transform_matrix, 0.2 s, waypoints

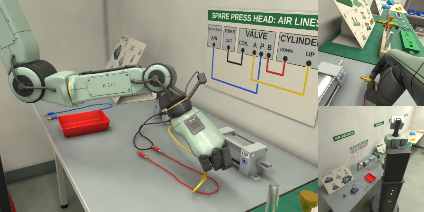R 703 40 64, 25 37 -89, 65 -75 -12, 0, tips 22 43 128, 25 66 131, 8 54 76, -13 52 68. Base. Camera 741 -623 455, -26 90 -34, 96 28 0
matrix: 0.715 0.652 0.253 0.703 0.552 -0.748 0.368 0.040 0.429 -0.123 -0.895 0.064; gripper: 0.000; thumb: 0.022 0.043 0.128; index: 0.025 0.066 0.131; middle: 0.008 0.054 0.076; ring: -0.013 0.052 0.068
base: 0.000 0.000 0.000

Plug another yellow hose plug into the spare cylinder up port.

matrix: 0.720 0.643 0.260 0.707 0.544 -0.756 0.364 0.041 0.431 -0.121 -0.894 0.064; gripper: 0.001; thumb: 0.025 0.062 0.118; index: 0.029 0.048 0.119; middle: 0.008 0.053 0.076
